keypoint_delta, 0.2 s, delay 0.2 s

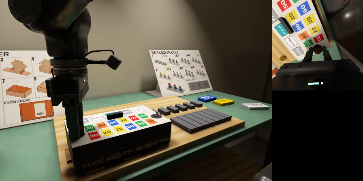R -130 168 321, 0 100 0, 13 0 -99, 33. Camera 270, 0 25 97, 100 0 0

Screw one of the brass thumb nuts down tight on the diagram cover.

R500500500483500499520500501
